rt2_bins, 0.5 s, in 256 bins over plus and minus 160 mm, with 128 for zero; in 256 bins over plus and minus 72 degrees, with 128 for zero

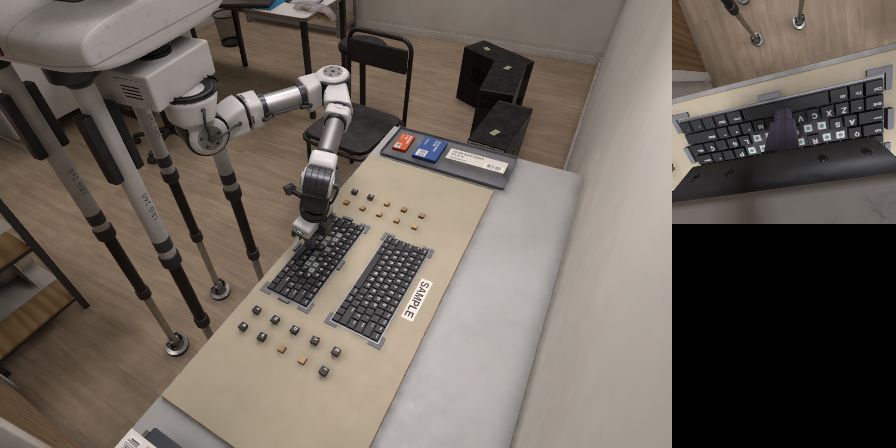R 528 -43 29, -20 2 -98, 10 99 0, 0. Base. Camera 921 -640 807, -33 62 -71, 91 42 -5

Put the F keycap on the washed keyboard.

0 141 170 157 127 118 129 184 128 128 128
